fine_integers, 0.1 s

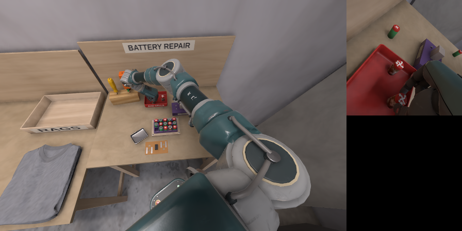R 626 -231 50, 0 1 -100, -49 -87 -1, 8, tips 16 30 124, 16 62 125, 6 45 63, -10 43 56, -22 42 50. Base. Head -35 56. Camera 114 -43 651, 46 -32 -83, -57 -82 0
62646,-23147,4993,-30257,8004,-5,797,1573,3037,12372,1578,6176,12526,640,4491,6274,-1012,4326,5554,-2192,4201,5046,0,0,0,-6041,9790

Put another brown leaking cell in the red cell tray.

62596,-23210,5194,-30256,8007,-4,0,1574,3138,12322,1575,6085,12481,637,4500,6276,-1024,4355,5534,-2152,4201,5045,4,4,0,-6013,9784
